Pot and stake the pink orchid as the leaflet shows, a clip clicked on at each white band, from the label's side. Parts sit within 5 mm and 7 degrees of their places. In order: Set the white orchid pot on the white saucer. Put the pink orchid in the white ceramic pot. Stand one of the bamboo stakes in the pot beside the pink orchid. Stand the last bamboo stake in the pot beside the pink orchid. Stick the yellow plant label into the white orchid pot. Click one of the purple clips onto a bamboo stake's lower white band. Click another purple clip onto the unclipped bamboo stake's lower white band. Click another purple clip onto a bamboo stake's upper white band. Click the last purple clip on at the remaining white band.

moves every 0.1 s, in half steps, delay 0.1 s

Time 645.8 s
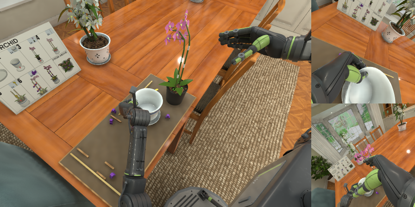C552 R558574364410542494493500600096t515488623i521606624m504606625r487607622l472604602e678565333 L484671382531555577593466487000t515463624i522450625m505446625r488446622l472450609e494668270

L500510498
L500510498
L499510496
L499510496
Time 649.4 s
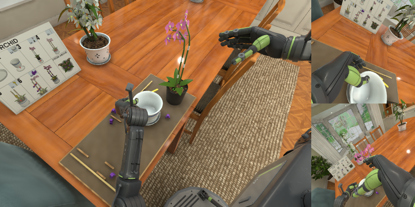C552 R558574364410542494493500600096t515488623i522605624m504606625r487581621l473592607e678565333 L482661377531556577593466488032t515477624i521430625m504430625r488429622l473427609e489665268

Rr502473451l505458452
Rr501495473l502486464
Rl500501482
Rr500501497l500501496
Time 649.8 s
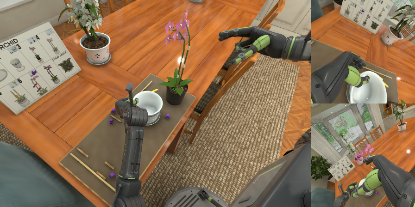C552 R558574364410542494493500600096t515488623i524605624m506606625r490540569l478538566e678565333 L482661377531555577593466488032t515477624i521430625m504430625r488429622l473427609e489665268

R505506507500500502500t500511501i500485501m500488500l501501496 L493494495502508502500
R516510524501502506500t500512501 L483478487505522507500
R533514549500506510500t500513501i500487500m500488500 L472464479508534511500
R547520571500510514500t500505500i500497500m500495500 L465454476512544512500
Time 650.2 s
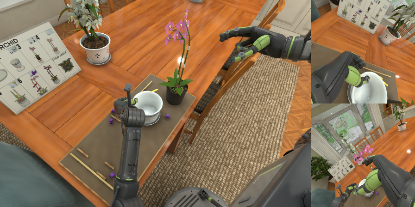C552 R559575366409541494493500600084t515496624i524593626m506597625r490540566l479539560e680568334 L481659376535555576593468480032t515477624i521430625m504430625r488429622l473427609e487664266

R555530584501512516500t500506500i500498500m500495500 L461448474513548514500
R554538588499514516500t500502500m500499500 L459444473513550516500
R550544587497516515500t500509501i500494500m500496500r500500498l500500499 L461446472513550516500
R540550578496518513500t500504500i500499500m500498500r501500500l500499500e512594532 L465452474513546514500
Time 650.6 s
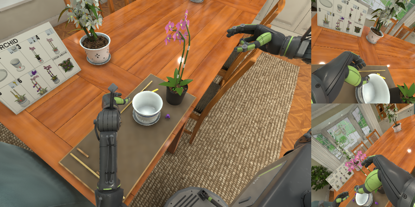C552 R571580384405530501501500600071t515504624i524589625m506591625r490540566l479539560e688588343 L473648371554554565583480448032t515477624i521430625m504430625r488429622l473427609e479657259

R531560572496518511500t500500499i500501500m500499500e504578524 L465452474513546514500
R522574565495522509500t500497500m500499500r500500501l500500501 L463450474511548514500
R512586557495526507500 L465450476511546514500
R497600543492528503500t500499500 L474460480510538512500
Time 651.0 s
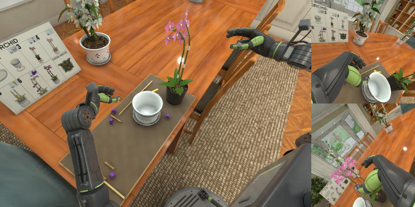C552 R577592401403523513514504599067t515506624i524588626m506589625r491540566l479539560e689606349 L466638365568555548561492421032t515477624i521430625m504430625r488429622l473427609e474648260

R481604530492528499500 L485474484508526509500
R466600514491528495500 L493488493
R454592502492528491500 L497500496
R439586488494528487500e367624562 L499504496500500500500
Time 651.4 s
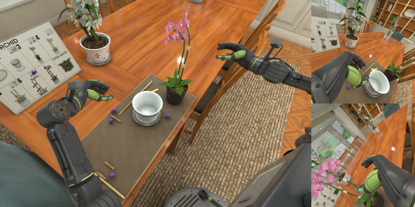C552 R574614409408525531534509594068t515505624i524588625m506588625r490540566l478539560e680625359 L462631362573557537545500411032t515477624i521430625m504430625r488429622l473427609e473641264

R425578479495526481500
R414562473496522476500
R414548471497520474500
R431528478500514478500
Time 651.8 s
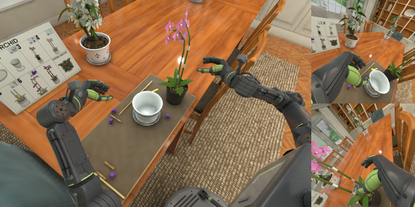C552 R559631406419538545551507586068t515505624i524588625m506588625r490540566l478539560e651648370 L462631362573557537545500411032t515477624i521430625m504430625r488429622l473427609e473641264

R454512484502508486500
R482504491501504494500
R497502496
L504500499
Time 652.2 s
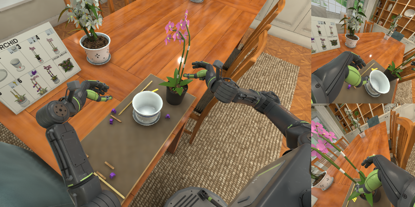C552 R548635403428547551558500582068t515505624i524588625m506588625r490540566l478539560e633651372 L462632362573557537545500411032t515477624i521430625m504430625r488429622l473427609e473641264

hold
hold
hold
hold
hold
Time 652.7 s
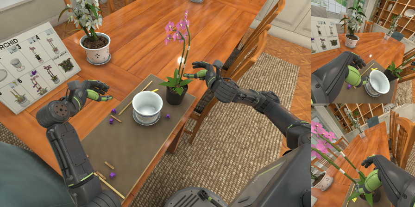C552 R548635403428547551558500582068t515505624i524588625m506588625r490540566l478539560e633651372 L462631362573557537545500411032t515477624i521430625m504430625r488429622l473427609e473641264

hold
R504502497 L504502497
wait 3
R491516508500500498500e493490505
R481528518499500496500
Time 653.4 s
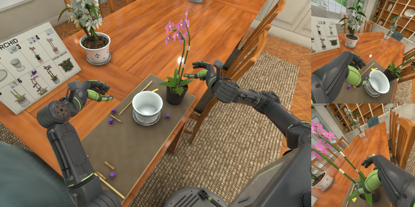C552 R549635403428547551558500582068t515505624i524588625m506588625r490540566l478539560e633651372 L462632362573557537545500411032t515477624i521430625m504430625r488429622l473427609e473641264

R472534525
R466536526500500498500
R468532524
R471524519
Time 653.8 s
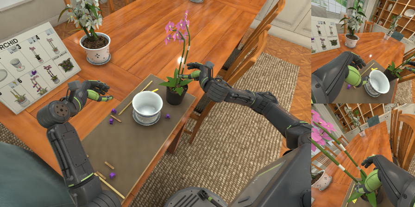C552 R543642408429549551558500582068t515505624i524588625m506588625r490540566l478539560e630653372 L462632362573557537545500411032t515477624i521430625m504430625r488429622l473427609e473641264

R476518516
R480514512
R489508508
hold
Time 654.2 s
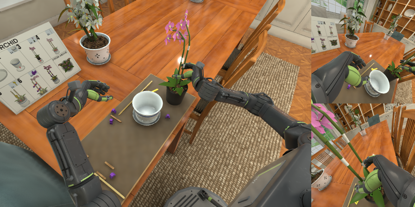C552 R537647413429549551558499582068t515505624i524588625m506588625r490540566l478539560e626654371 L462632362573557537545500411032t515477624i521430625m504430625r488429622l473427609e473641264

hold
hold
R502502498t500506500i500495500m500495500
hold
Ri500495500m500495500
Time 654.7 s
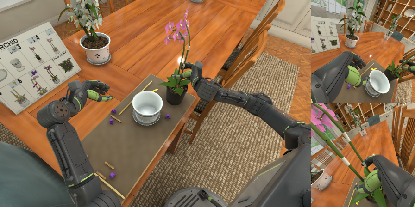C552 R537646413429549551558499582066t515506624i524587625m506587625r490540566l478539560e626654371 L462632362573557537545500411032t515477624i521430625m504430625r488429622l473427609e473641264

Rt500505500i500495500m500495500
Rt500504500i500495500m500495500
Rt500504500i500495500m500495500
Rt500504500i500495500m500495500
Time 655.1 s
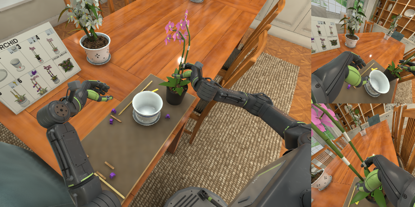C552 R537647413429549551558499582052t515513624i524580625m506580625r490540566l478539560e626654371 L462632362573557537545500411032t515477624i521430625m504430625r488429622l473427609e473641264

Rt500504500i500495500m500495500
Rt500504500i500495500m500495500
Rt500504500i500495500m500495500
Rt500504500i500494500m500495500
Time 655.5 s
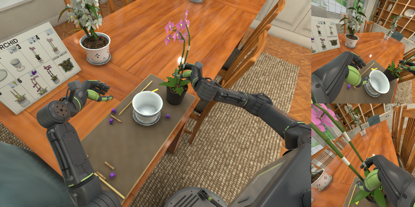C552 R537647413429549551558499582042t515517624i524574626m506574625r490540566l478539560e626654371 L462632362573557537545500411032t515477624i521430625m504430625r488429622l473427609e473641264

Rt500504500i500494500m500495500
Rt500504500i500494500m500495500
Rt500504500i500499500m500495500
Rt500499500m500495500
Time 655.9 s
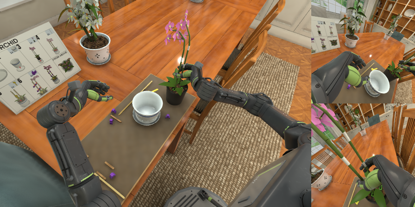C552 R537647413429549551558499582031t515522624i524568626m506568626r490540566l478539560e626654371 L462632362573557537545500411032t515477624i521430625m504430625r488429622l473427609e473641264

Rm501495500
Rm500494500
Rt500506499i499496499m500499499l500500499
Rt501513498i499494499m500497498r500500497l501500497
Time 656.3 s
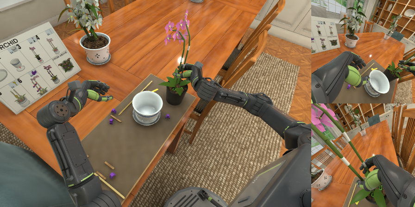C552 R537647413429549551558499582030t515520624i524568626m506562626r490540566l478539560e626654371 L462632362573557537545500411032t515477624i521430625m504430625r488429622l473427609e473641264

Rt501516497i499493498m500496497 L502500498
Rm500495498r500500497
Ri499493498m500494498r500500497l501500497
Rt501513497
Rr500500497
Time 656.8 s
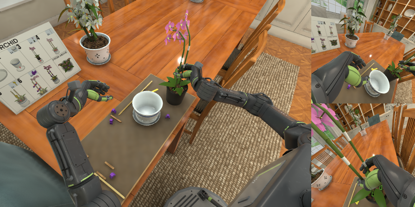C552 R537647413429549551558499582024t516525624i523565624m507562624r490540562l479539556e626654371 L462631362573557537545500411032t515477624i521430625m504430625r488429622l473427609e473641264

Ri500494499r500500497l500500498
R502492500t501513497m499494498l500500498
R502476500t501514497r500501497l500501498e490478512
R497448494498496498500t501515497i499493499l500501498e481464518
R487420484497490494500t503516496i499492498m500493497e467450522
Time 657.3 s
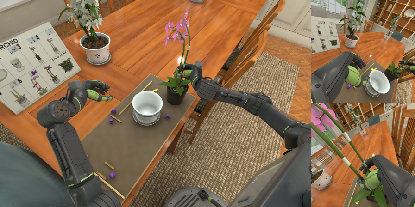C552 R537645413429549551558500582023t514526623i524565625m506562624r490540559l479539553e626653372 L462632362573557537545500411032t515477624i521430625m504430625r488429622l473427609e473641264

R474406470497480492500r500501499l500501499e459444521
R464406460499470494500e458444517
R457412455499464496500r499501499l500501499e464448514
R455416451500460498500e466450512
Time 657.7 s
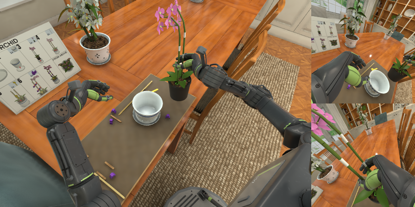C552 R531628408425553539546500589021t513526623i523565624m506561624r490542557l478541551e619644375 L462631362573557537545500411032t515477624i521430625m504430625r488429622l473427609e473641264

R451426450500458500500e465456508
R439444444502456500500e460464503
R429462441502458500500t505515497r500501499e453470498
R420480439500462500500e446478493
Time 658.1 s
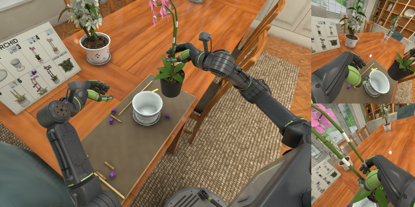C552 R519612396417553515517500599021t514526623i523565624m507561624r490542556l478541551e613637377 L462632362573557537545500411032t515477624i521430625m504430625r488429622l473427609e473641264

R417492442500470502500e441484488
R417500444500474502500e440486484
R435506455500480502500
R463516472500490500500
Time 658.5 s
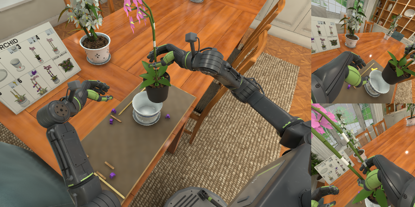C552 R499610382415553492491500600022t515526623i523565624m506560623r490543556l478541551e599635373 L462631362573557537545500411032t515477624i521430625m504430625r488429622l473427609e473641264

R488518490500496500500
hold
hold
R504498499
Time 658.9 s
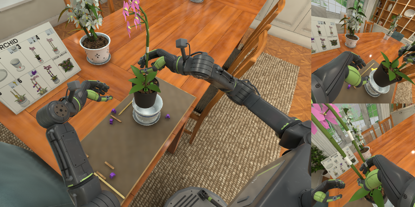C552 R495613380415552490488500599021t516526623i523564624m506560624r490543556l478541551e598637372 L462632362573557537545500411032t515477624i521430625m504430625r488429622l473427609e473641264

Rt503516496m499495499
hold
hold
R492512499
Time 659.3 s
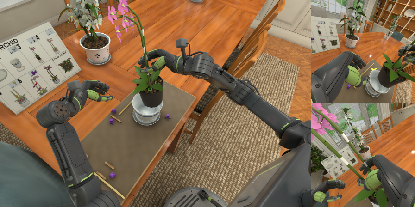C552 R495613380415552490488500599020t515527623i523564624m506559624r490543556l478541551e598637372 L462632362573557537545500411032t515477624i521430625m504430625r488429622l473427609e473641264

R480528500
R480546500
R488552500
R498554500
